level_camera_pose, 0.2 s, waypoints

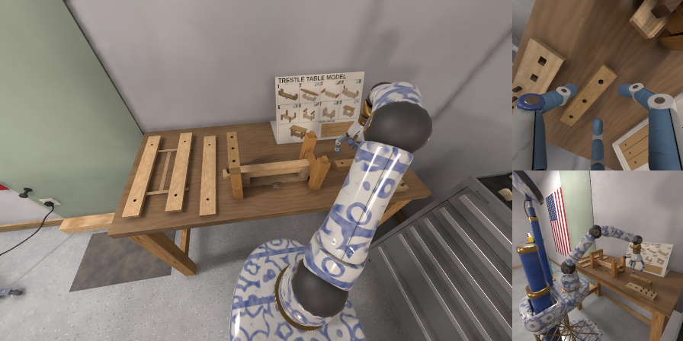R 387 549 543, 1 100 0, -26 1 96, 69, tips 0 -43 146, 37 21 146, -37 21 146. Base. Camera 643, 0 77 63, 100 0 0
R597637386501600500474501596069t500500500i500500500m500500500 B500500500

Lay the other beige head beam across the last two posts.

R603642387500600500480500598069t500499500
